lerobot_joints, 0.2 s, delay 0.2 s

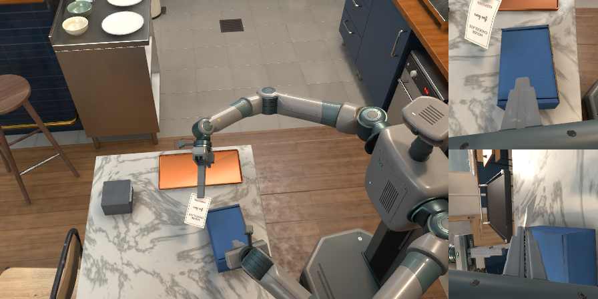R joints 78 46 -70 77 -49 55 37, 758 -163 179, 23 88 -41, -22 -37 -90, 0. L joints 81 35 -66 89 -76 73 -33, 682 55 169, 6 -67 -74, -100 -9 0, 0. Torso joints 619. Base. Camera 870 715 1439, -15 -64 -75, -97 23 -1
{"right_j1.pos": 77.5, "right_j2.pos": 45.8, "right_j3.pos": -70.1, "right_j4.pos": 77.3, "right_j5.pos": -48.5, "right_j6.pos": 55.4, "right_j7.pos": 36.9, "right_grip.pos": 0, "left_j1.pos": 80.9, "left_j2.pos": 34.6, "left_j3.pos": -65.6, "left_j4.pos": 89.0, "left_j5.pos": -75.6, "left_j6.pos": 73.1, "left_j7.pos": -33.1, "left_grip.pos": 0, "t1.pos": 619.4, "forward.pos": 0.0, "left.pos": 0.0, "turn_left.pos": 0.0}

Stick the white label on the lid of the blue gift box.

{"right_j1.pos": 77.2, "right_j2.pos": 36.6, "right_j3.pos": -68.8, "right_j4.pos": 69.9, "right_j5.pos": -43.5, "right_j6.pos": 72.8, "right_j7.pos": 24.9, "right_grip.pos": 0, "left_j1.pos": 80.9, "left_j2.pos": 34.6, "left_j3.pos": -65.6, "left_j4.pos": 89.1, "left_j5.pos": -75.6, "left_j6.pos": 73.1, "left_j7.pos": -33.1, "left_grip.pos": 0, "t1.pos": 619.4, "forward.pos": 0.0, "left.pos": 0.1, "turn_left.pos": 0.0}
